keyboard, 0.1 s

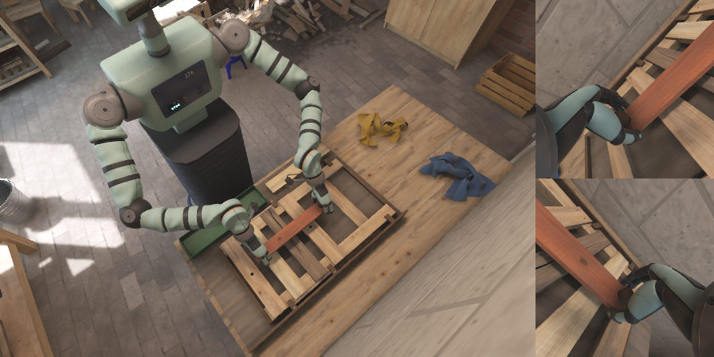R -92 971 259, -2 100 -1, 62 1 -79, 39, tips 13 14 104, 20 66 105, 5 66 105. L 117 974 422, -2 100 -2, -62 0 79, 39, tips 13 -13 105, 20 -65 105, 5 -65 105. Base. Camera 1085, -6 87 49, 100 7 0

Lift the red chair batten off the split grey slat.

R> d12 r1 w13 k1 x15 L> d12 w13 x14
